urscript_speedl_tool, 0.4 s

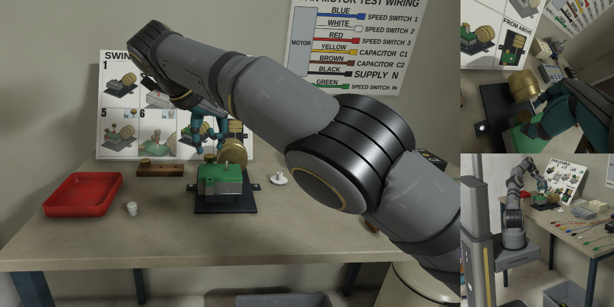R -33 220 499, 0 100 0, 83 0 56, 20, tips 13 17 104, 13 62 105, 5 36 62. Base. Camera 1179, 2 42 91, 100 -4 0

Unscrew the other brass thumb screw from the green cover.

speedl(in_tool([-0.001, 0.003, 0.050, 0.00, 0.00, 0.00]), a=5)
rq_move(208)
set_thumb([0.001, 0.013, 0.000])
set_index([0.000, -0.011, 0.000])
set_middle([0.000, 0.000, 0.000])
set_base([0.000, 0.000, 0.000])
